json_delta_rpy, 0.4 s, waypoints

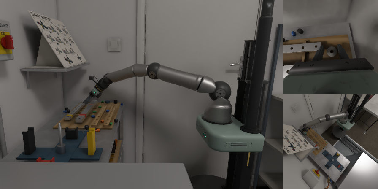R 854 -297 36, 71 0 -71, 0 -100 0, 45. Base. Camera 478 1070 403, -1 -97 -23, -100 1 1

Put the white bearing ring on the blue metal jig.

{"arm": {"position": {"x": -4.6, "y": -1.6, "z": 0.8}}, "base": {"forward": 0.0, "left": 0.1, "turn_left": 0.0}}
